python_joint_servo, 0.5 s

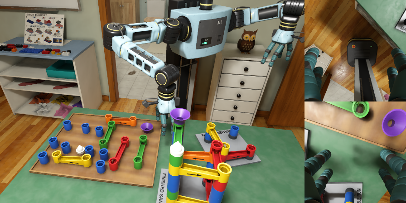R joints 69 100 -82 117 -93 76 39, 346 -448 115, 0 1 -100, -93 36 0, 78, tips 18 -47 131, 19 48 131, -19 50 131, -19 -49 131. L joints 111 36 -91 105 -71 97 -20, 423 101 305, 0 0 -100, 0 -100 0, 112, tips 19 66 131, 19 -66 131, -19 -66 131, -19 66 131. Torso joints 690. Base. Camera 867 -847 661, -70 45 -55, 54 84 1
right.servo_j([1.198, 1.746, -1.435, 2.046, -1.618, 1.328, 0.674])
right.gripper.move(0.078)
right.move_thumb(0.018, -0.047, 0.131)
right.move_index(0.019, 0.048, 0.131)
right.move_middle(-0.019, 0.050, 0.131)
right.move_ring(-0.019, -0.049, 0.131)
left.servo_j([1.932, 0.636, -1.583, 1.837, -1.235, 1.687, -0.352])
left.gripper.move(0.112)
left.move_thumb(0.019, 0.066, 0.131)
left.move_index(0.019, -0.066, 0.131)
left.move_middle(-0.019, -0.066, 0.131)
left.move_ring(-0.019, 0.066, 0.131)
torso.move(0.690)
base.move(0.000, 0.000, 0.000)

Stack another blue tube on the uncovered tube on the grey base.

right.servo_j([1.226, 2.073, -1.596, 1.983, -1.548, 1.205, 0.277])
right.gripper.move(0.036)
right.move_thumb(0.018, -0.024, 0.131)
right.move_index(0.019, 0.025, 0.131)
right.move_middle(-0.019, 0.028, 0.131)
right.move_ring(-0.019, -0.026, 0.131)
left.servo_j([1.932, 0.635, -1.584, 1.835, -1.236, 1.687, -0.353])
